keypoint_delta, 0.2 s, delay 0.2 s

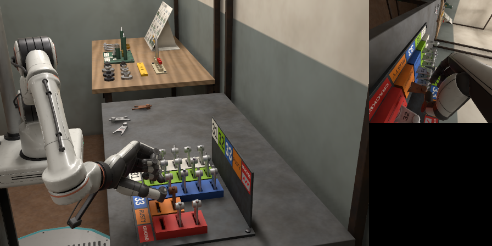R -59 572 966, 88 44 17, -15 -9 98, 14, tips 24 42 155, 25 92 157, 9 62 105, -14 57 94, -30 55 85. Base. Camera 665, -1 38 92, 100 2 0

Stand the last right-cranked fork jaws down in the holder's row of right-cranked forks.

R520456561476538464492522492t499490501i499509501m500500500r500500500l500501499 B500500500
